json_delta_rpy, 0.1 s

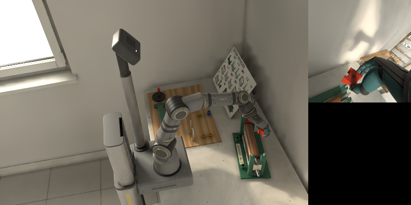R 539 -28 1072, 23 12 -97, 42 -91 -1, 31, tips 12 17 104, 17 60 105, 3 61 106. Base. Camera 15 -1019 2283, 2 74 -67, 98 -13 -12

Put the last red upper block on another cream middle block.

{"arm": {"position": {"x": -5.8, "y": -4.5, "z": -17.8}, "rotation": {"roll": -0.2, "pitch": 0.0, "yaw": -5.9}, "grip": 0.21}}
